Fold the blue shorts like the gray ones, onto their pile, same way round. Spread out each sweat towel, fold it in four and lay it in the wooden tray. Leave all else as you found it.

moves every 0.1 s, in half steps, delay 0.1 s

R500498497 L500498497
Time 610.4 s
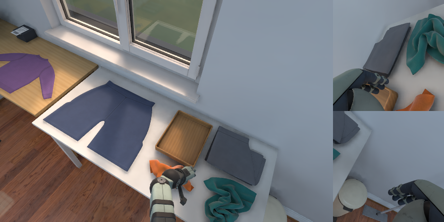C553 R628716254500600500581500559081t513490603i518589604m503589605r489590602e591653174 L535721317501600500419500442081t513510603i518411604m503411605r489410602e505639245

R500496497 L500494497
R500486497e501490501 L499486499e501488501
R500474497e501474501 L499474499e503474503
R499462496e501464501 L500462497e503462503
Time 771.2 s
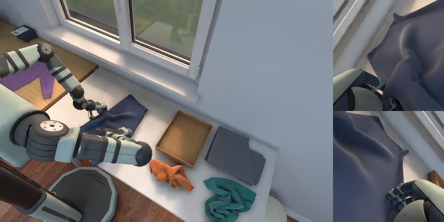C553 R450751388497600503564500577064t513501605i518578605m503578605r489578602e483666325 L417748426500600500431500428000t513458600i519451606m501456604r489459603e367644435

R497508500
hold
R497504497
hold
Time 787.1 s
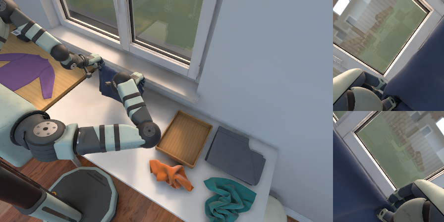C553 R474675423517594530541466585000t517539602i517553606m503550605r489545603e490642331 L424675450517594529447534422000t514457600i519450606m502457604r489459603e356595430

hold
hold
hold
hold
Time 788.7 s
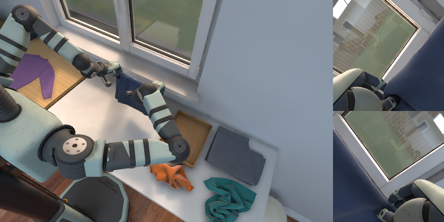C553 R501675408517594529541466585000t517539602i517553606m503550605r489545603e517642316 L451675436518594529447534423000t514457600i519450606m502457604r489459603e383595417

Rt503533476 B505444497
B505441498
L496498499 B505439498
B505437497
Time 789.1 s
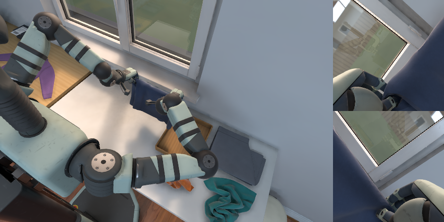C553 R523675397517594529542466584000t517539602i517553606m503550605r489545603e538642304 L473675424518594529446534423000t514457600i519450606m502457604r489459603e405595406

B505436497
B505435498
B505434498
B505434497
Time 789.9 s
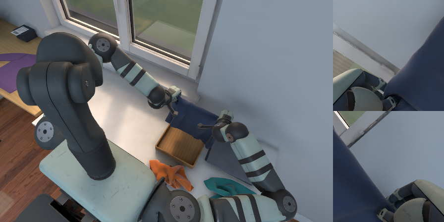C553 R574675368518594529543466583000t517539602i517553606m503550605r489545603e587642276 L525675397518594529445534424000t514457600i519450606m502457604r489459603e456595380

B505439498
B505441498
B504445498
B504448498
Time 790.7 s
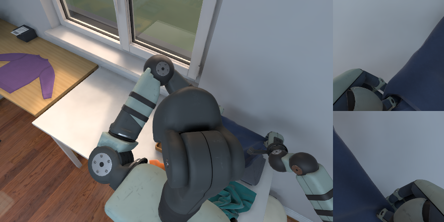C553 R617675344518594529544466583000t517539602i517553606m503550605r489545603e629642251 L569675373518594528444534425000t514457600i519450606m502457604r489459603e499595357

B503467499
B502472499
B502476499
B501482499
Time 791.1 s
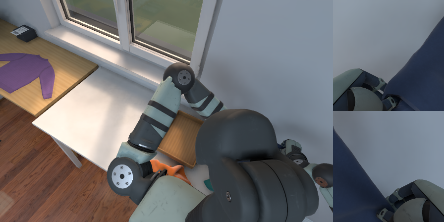C553 R631675336518594529545466583000t517539602i517553606m503550605r489545603e642642244 L582675365518594528443534425000t514457600i519450606m502457604r489459603e512595350

B501487500
B501492500
hold
hold
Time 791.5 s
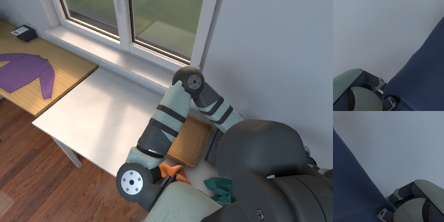C553 R636675333518594529545466583000t517539602i517553606m503550605r489545603e648642240 L587675362519594528443534425000t514457600i519450606m502457604r489459603e518595347

hold
hold
hold
R497498497500500500500 L499498496
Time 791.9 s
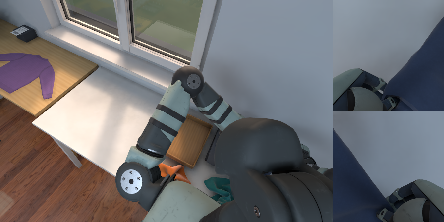C553 R636675333518594529545466583000t517539602i517553606m503550605r489545603e648642240 L587675362519594528443534425000t514457600i519450606m502457604r489459603e518595347

hold
hold
R497496500
hold
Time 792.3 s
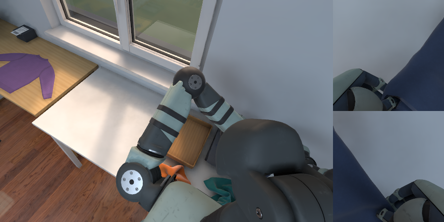C553 R636675333518594528545466583000t517539602i517553606m503550605r489545603e648642240 L588675362518594528443534425000t514457600i519450606m502457604r489459603e519595346

L494498500
hold
hold
hold
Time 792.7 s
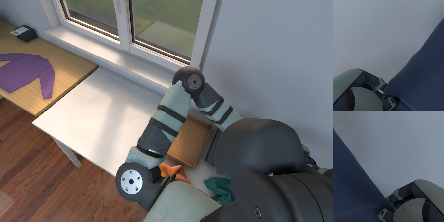C553 R636675333518594529545466583000t517539602i517553606m503550605r489545603e648642240 L587675362519594528443534425000t514457600i519450606m502457604r489459603e519595346

hold
hold
hold
hold
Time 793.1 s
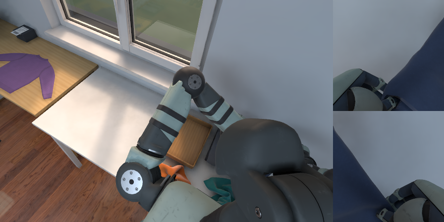C553 R636675333518594529545466583000t517539602i517553606m503550605r489545603e648642240 L587675362519594528443534425000t514457600i519450606m502457604r489459603e519595346

hold
hold
hold
hold
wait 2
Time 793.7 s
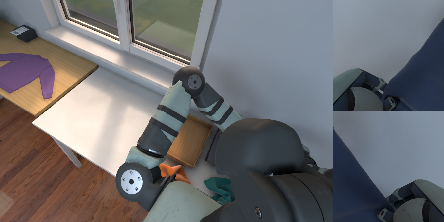C553 R636675333518594529545466583000t517539602i517553606m503550605r489545603e648642240 L587675362519594528443534425000t514457600i519450606m502457604r489459603e519595346

hold
hold
R500498508501500499500 L497500508501500499500
R503498517503500497500 L500500517503498497500
R506500528506498497500 L501502527506498497500
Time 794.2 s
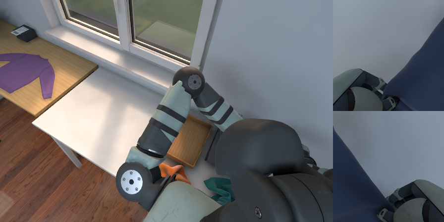C553 R636675333518594529545466583000t517539602i517553606m503550605r489545603e648642240 L588675363519594529443534425000t514457600i519450606m502457604r489459603e518595347

R510502538507498496500 L504504533506498497500
R513504544507498496500 L506504540507498496500
R513504547508496494500 L507504544508496494500
R514504548510496493500e494522511 L507506547510496496500
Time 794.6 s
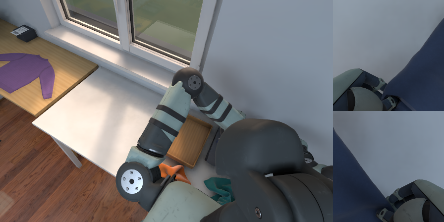C553 R638676341520592533543462582000t517539602i517553606m503550605r489545603e647644242 L590676369521592533445539426000t514457600i519450606m502457604r489459603e518597348

R514504548510498496500i499472486e494520517 L507506544510498496500
R514502548510498496500e494516520 L507506544508498494500
R514502548510496493500e492512523 L509504545508496494500
R516502549510496493500e492510525 L507504547508496494500
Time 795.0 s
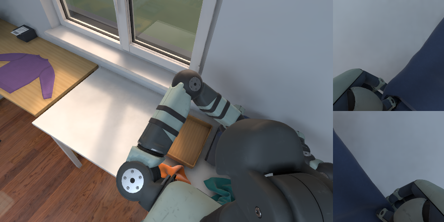C553 R642678352522590539539456581000t517539602i518553606m503550605r489545603e646648245 L593678379523589539449545427000t514457600i519450606m502457604r489459603e519601350

R516502549511498494500e490510530 L507504544510496496500
R516502549511498494500e489514531 L509504545510496496500
R517502548510498493500 L509504545508498494500
R514502545508496494500 L506504542508498494500
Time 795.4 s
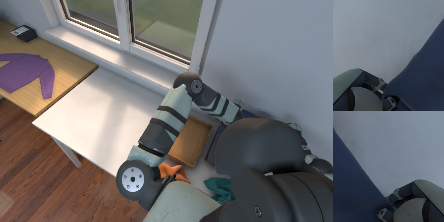C553 R645679363524586545535449578000t517539602i518553606m503550605r489545603e644650251 L595679389524586545452551428000t514457600i519450606m502457604r489459603e520604351

R513500541508498494500 L504504538508498494500
R510500530507500496500 L503502528507498496500
R509498520506500497500 L501500518
R506496508 L500498508
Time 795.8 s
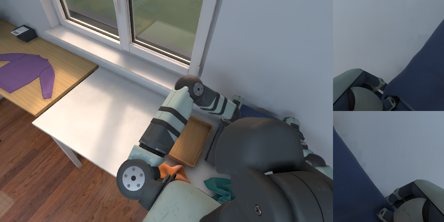C553 R648680372526583550532444576000t517539602i518553606m503550605r489545603e642651257 L598680398526583550455556430000t514457600i519450606m502457604r489459603e522608352

hold
hold
R500494500501500499500
hold
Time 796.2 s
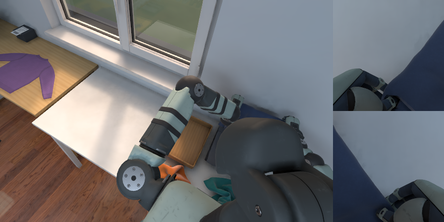C553 R648681373526582550532443576000t517539602i518553606m503550605r489545603e642651258 L598680399527582550456557431000t514457600i519450606m502457604r489459603e522608352

hold
hold
hold
hold
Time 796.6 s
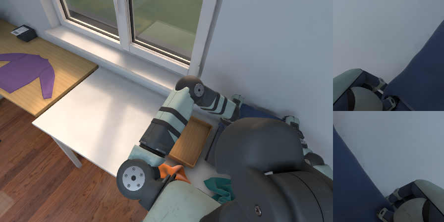C553 R648680373526582551531443576000t517539602i518553606m503550605r489545603e642651258 L598680399527582550456557431000t514457600i519450606m502457604r489459603e522608352

hold
hold
hold
hold
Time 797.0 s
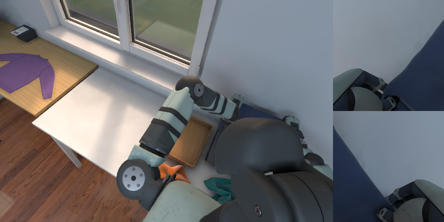C553 R648680373526582551531443576000t517539602i518553606m503550605r489545603e642651258 L598680399527582550456557431000t514457600i519450606m502457604r489459603e522608352

hold
hold
hold
hold
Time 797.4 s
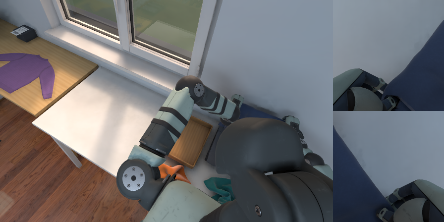C553 R648680373526582551531443576000t517539602i518553606m503550605r489545603e642651258 L598680399527582550456557431000t514457600i519450606m502457604r489459603e522608352

hold
hold
hold
hold
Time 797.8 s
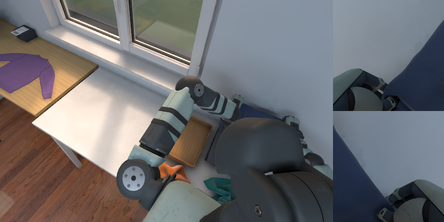C553 R648680373526582551531443576000t517539602i518553606m503550605r489545603e642651258 L598680399527582550456557431000t514457600i519450606m502457604r489459603e522608352

hold
hold
hold
hold
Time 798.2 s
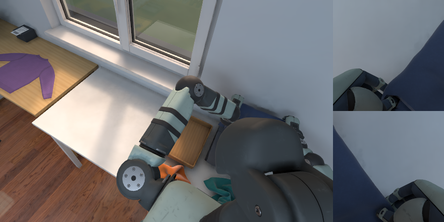C553 R648680373526582551531443576000t517539602i518553606m503550605r489545603e642651258 L598680399527582550456557431000t514457600i519450606m502457604r489459603e522608352

hold
hold
hold
hold
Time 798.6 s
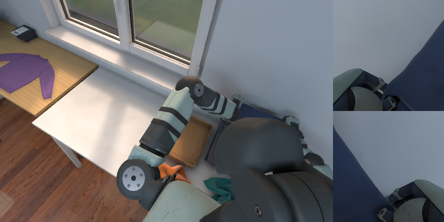C553 R648680373526582551531443576000t517539602i518553606m503550605r489545603e642651258 L598680399527582550456557431000t514457600i519450606m502457604r489459603e522608352

hold
hold
hold
hold
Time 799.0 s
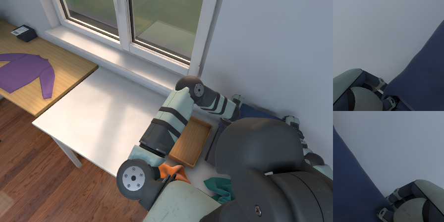C553 R648680373526582551531443576000t517539602i518553606m503550605r489545603e642651258 L598680399527582550456557431000t514457600i519450606m502457604r489459603e522608352

hold
hold
hold
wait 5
R500500500 L494504503
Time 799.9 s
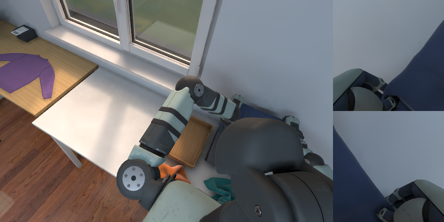C553 R648680373526582551531443576000t517539602i518553606m503550605r489545603e642651258 L598680399527582550456557431000t514457600i519450606m502457604r489459603e522608352

R501506504 L497508506
R504514510 L499516510
R506518511 L500520514
R504524513 L500526514
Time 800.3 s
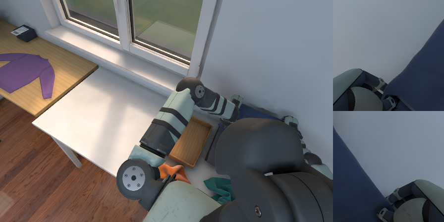C553 R649683375526582551531443576000t517539602i518553606m503550605r489545603e641652259 L599683400527582550456557431000t514457600i519450606m502457604r489459603e523610352

R504526513 L500528514
R504526510e486520517 L500530511503500500500
R504526507 L499530507
R503530503 L496530504
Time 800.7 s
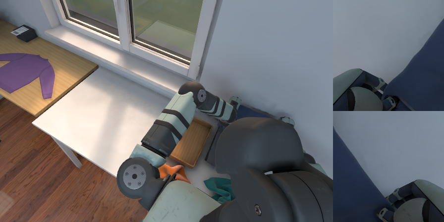C553 R650690378526582551531443576000t517539602i518553606m503550605r489545603e639654262 L600690403526582551456557431000t514457600i519450606m502457604r489459603e525614352

R501530501 L497532503
R501532499 L496534501
R501534499 L496536501
R501532499 L497534500
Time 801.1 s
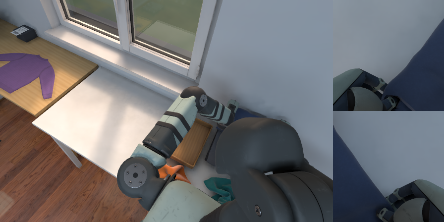C553 R650697378526582551532443576000t517539602i518553606m503550605r489545603e637657263 L600697404526582551456557431000t514457600i519450606m502457604r489459603e527620352

R501530499 L496532499
R499526496 L494528497
R497522492 L493524493
R491518480e497518492 L487520482
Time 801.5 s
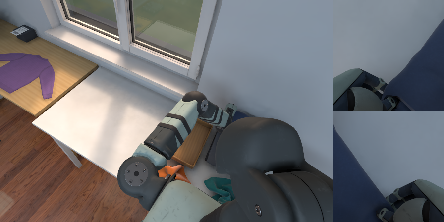C553 R650704378526582551532443576000t517539602i518553606m503550605r489545603e635660264 L600704404526582551456557431000t514457600i519450606m502457604r489459603e529625352

R487514470 L482516473
R484510467 L480512469
R484508467 L480510469
R486506469 L479510470
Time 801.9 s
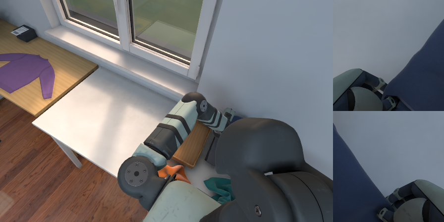C553 R647708373526582551532443576000t517539602i518553606m503550605r489545603e636663260 L597707398527582551456557431000t514457600i519450606m502457604r489459603e529627352

R484506470 L479510470
R484506470 L479510470
R486508469 L480510469
R484510470 L482512470
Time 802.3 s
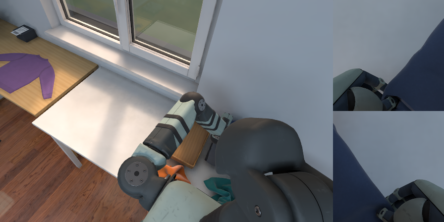C553 R644709367526582551532443576000t518539602i518553606m503550605r489545603e638663255 L594709392527582551456557431000t514457600i519450606m502457604r489459603e527628353

R484512470e499514482 L482514473
R487512473 L482514473
R489512477 L483514477
R490508482 L486510483
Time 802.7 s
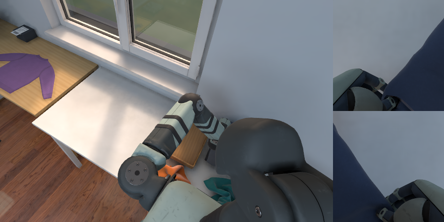C553 R641713361526582551532443576000t517539602i518553606m503550605r489545603e638665251 L591712387527582551456557431000t514457600i519450606m502457604r489459603e527630354

R494506486 L489508489
R497502492 L492504492
hold
hold
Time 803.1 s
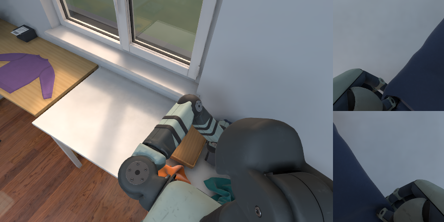C553 R640714359526582551532443576000t518539602i518553606m503550605r489545603e639666249 L590714385526582551456557431000t514457600i519450606m502457604r489459603e526632354

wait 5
R497498494 L494502494
R496502490 L492506489
R493508484 L487510484
R491512480 L487512482
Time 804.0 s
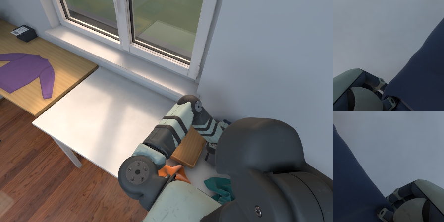C553 R639715358526582551532443576000t518539602i518553606m503550605r489545603e639666249 L589715383526582551456557431000t514457600i519450606m502457604r489459603e526633354

R490514476 L486516477
R489516475 L483518475
R487518473 L483522475
R489520475 L483522475
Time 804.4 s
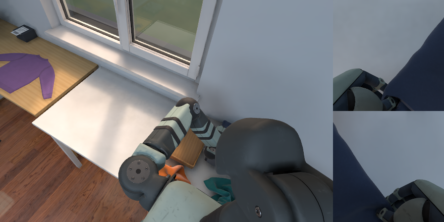C553 R637719353526582551532443576000t518539602i518553606m503550605r489545603e638667247 L587719379526582551456557431000t514457600i519450606m502457604r489459603e525637355

R487520476 L483522475
R487518476500500500500 L484520476500500500500
R487520476e494514489 L484522476499500501500
R487522476e493516490 L483524477
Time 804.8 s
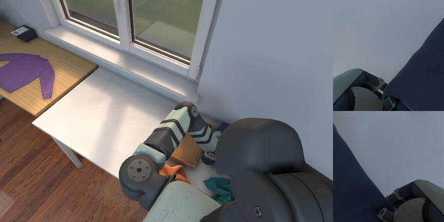C553 R634724348526582550532443576000t518539602i518553606m503550605r489545603e638669244 L584724374526582551456557431000t514457600i519450606m502457604r489459603e524643355

R489522477e493514493 L483524477
R489520477499500499500e494512494 L484524476
R489522477497502500500 L486524477497500500500
R489524477 L486524477
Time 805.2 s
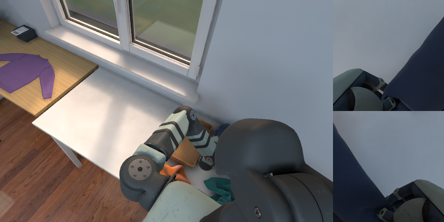C553 R632729344526583550532444577000t518539602i518553606m503550605r489545603e637672242 L581729369526583550456556430000t514457600i519450606m502457604r489459603e524648354

R489522480499500501500 L486524477499500501500
R489522480 L484524479497500503500
R490524479497500500500 L486524480496502501500
R490524479 L487526479
